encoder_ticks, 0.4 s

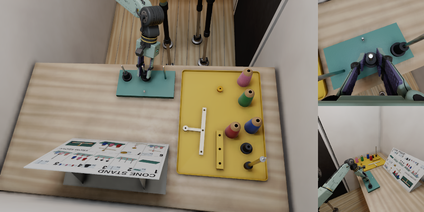R joints 97 92 -76 127 72 -86 -116, 647 -275 70, 45 -29 -84, -55 -84 0, 26. Torso joints 617. Base. Camera 1154 -177 938, -37 -6 -93, 12 99 -11
3148,3100,1188,3497,2863,1074,724,26,617,0,0,2048

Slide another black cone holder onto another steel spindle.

3150,3093,1178,3502,2853,1078,727,0,617,0,0,2048
